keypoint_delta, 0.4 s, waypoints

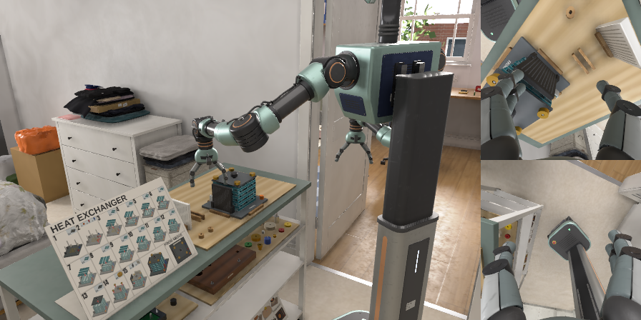R 528 632 1732, 0 100 -1, 98 0 -22, 126, tips 0 -80 143, 12 78 144, -12 79 144. L -143 591 1412, 3 100 5, -99 3 -16, 113, tips 0 66 145, 12 -64 146, -12 -65 147. Base. Camera 759, -1 33 94, 100 3 0

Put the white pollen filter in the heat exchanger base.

R500500500500500501500500501t500501500i500500500m500500500 L470501477538501418454498584t500500500i500500500m500501500 B500500500
